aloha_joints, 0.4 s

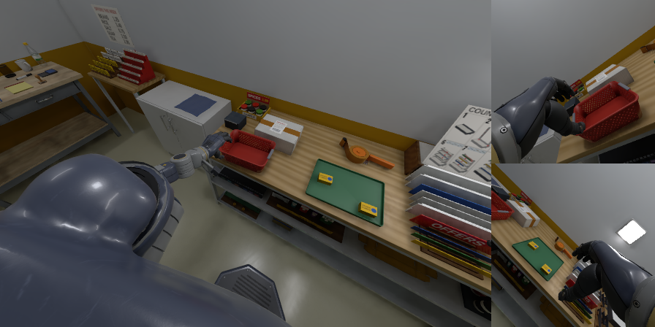R joints -68 -56 115 117 -86 71 154, 381 -381 399, 35 13 -93, 87 32 38, 84, tips 15 -3 125, 21 96 125, 4 96 125, -13 96 121, -27 96 107. L joints 106 61 -117 106 -16 -12 73, 485 375 244, 57 0 -82, -82 -1 -58, 62, tips 14 -8 124, 20 -86 125, 4 -86 125, -12 -86 121, -27 -87 110. Torso joints 775. Base. Head 31 52. Camera 96 39 780, 53 32 -79, 51 -86 0
[1.858, 1.069, -2.033, 1.855, -0.271, -0.210, 1.270, 0.65, 0.014, -0.008, 0.124, 0.020, -0.086, 0.125, 0.004, -0.086, 0.125, -0.012, -0.086, 0.121, -0.027, -0.087, 0.110, -1.182, -0.984, 2.006, 2.036, -1.509, 1.243, 2.680, 0.87, 0.015, -0.003, 0.125, 0.021, 0.096, 0.125, 0.004, 0.096, 0.125, -0.013, 0.096, 0.121, -0.027, 0.096, 0.107, 0.775, 0.000, 0.000, 0.000, 0.538, 0.903]

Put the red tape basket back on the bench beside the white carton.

done
